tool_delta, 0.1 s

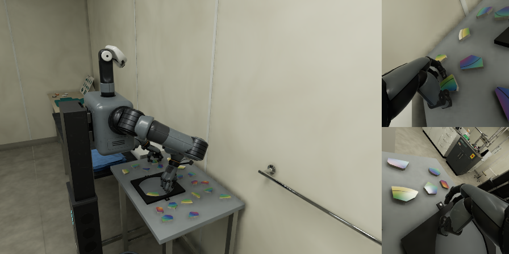R -83 815 1197, -1 100 0, -51 0 -86, 20, tips 18 21 108, 26 71 109, 6 44 74, -13 41 66. L -218 847 1589, 0 100 0, -91 0 -42, 16, tips 15 -23 109, 26 -67 109, 6 -44 68, -13 -40 60. Base. Camera 854, 1 34 94, 100 -4 0

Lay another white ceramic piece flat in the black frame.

R551461500500500525501t500499501i500500500m500500500r500500500 L500500499500500500485t505480492i499519490m500500497r500500498 B500500500
